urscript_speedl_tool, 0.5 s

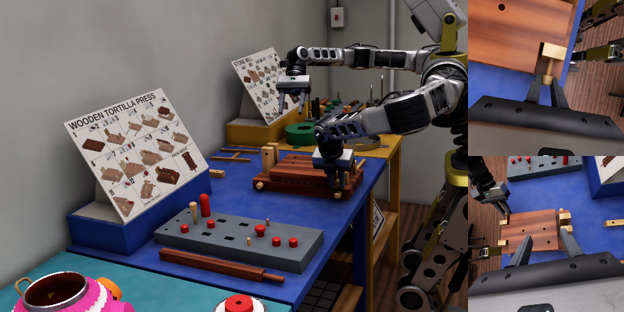R 154 407 1600, -23 76 -61, -93 0 36, 56. L 258 580 1356, 17 93 34, 89 0 -46, 20. Base. Camera 643, -3 33 95, 100 9 0

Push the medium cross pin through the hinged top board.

speedl(in_tool([0.000, 0.000, 0.000, 0.00, 0.00, 0.00]), a=5) # right
rq_move(125) # right
speedl(in_tool([0.046, 0.001, 0.019, 0.00, 0.00, 0.00]), a=5) # left
rq_move(254) # left
set_base([0.000, 0.000, 0.000])
